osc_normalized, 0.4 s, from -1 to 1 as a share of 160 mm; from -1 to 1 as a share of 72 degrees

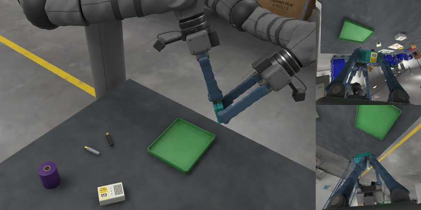R 620 205 189, 40 24 -88, -89 34 -31, 8. L 656 218 164, -3 -75 -66, 89 -32 33, 59. Camera 1153 -84 653, -74 20 -65, 26 97 1

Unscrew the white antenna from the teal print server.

[-0.007, -0.006, 0.016, -0.282, -0.169, 0.614, 1.00, 0.000, 0.000, 0.000, 0.000, 0.000, 0.000, 0.28]
